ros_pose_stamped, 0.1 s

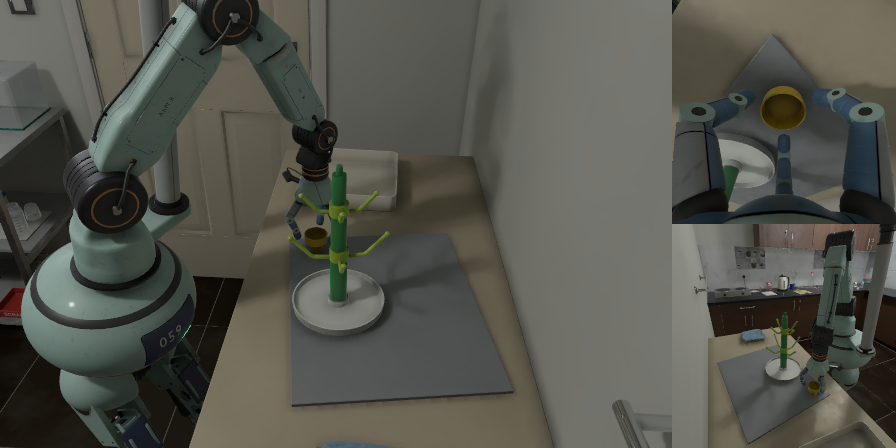R 193 374 62, 0 0 -100, 69 72 -1, 72, tips 0 -44 146, 38 22 147, -38 22 147. Base. Camera 725 -581 818, -37 74 -56, 89 45 0
pose: {position: {x: 0.1932, y: 0.3739, z: 0.0621}, orientation: {x: -0.373, y: -0.928, z: 0.002, w: 0.002}}
gripper: {position: 0.0722}
thumb: {thumb_x: 0.0000, thumb_y: -0.0441, thumb_z: 0.1465}
index: {index_x: 0.0384, index_y: 0.0220, index_z: 0.1465}
middle: {middle_x: -0.0380, middle_y: 0.0220, middle_z: 0.1466}
base: {forward: 0.0000, left: 0.0000, turn_left: 0.000}

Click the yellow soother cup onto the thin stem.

pose: {position: {x: 0.1932, y: 0.3733, z: 0.0567}, orientation: {x: -0.373, y: -0.928, z: 0.001, w: 0.002}}
gripper: {position: 0.0641}
thumb: {thumb_x: 0.0000, thumb_y: -0.0391, thumb_z: 0.1465}
index: {index_x: 0.0344, index_y: 0.0200, index_z: 0.1465}
middle: {middle_x: -0.0340, middle_y: 0.0200, middle_z: 0.1466}
base: {forward: 0.0000, left: 0.0001, turn_left: 0.000}
